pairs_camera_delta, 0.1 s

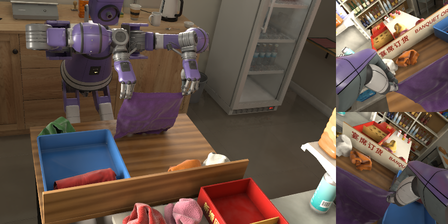R -157 -65 1371, -11 84 54, 38 54 -75, 0, tips 14 41 125, 19 51 126, 4 47 125, -12 47 122. L 70 -84 1471, -21 84 50, -38 -54 75, 0, tips 15 -39 125, 20 -51 126, 4 -48 126, -13 -47 121. Base. Camera 927, 16 -84 -52

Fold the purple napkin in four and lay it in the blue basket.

R: position x=+7 y=+19 z=-11 rotation rx=+0.0 ry=+0.0 rz=-0.2 thumb thumb_x=+3 thumb_y=+20 thumb_z=-8 index index_x=+0 index_y=-13 index_z=-5 middle middle_x=+0 middle_y=-5 middle_z=-3 ring ring_x=+0 ring_y=+1 ring_z=+0 | L: position x=+7 y=+20 z=-11 rotation rx=-0.1 ry=+0.0 rz=-0.1 thumb thumb_x=+2 thumb_y=-21 thumb_z=-8 index index_x=+0 index_y=+12 index_z=-5 middle middle_x=+1 middle_y=+6 middle_z=-3 ring ring_x=+0 ring_y=+0 ring_z=+0 | base forward=+0 left=+0 turn_left=+0.0
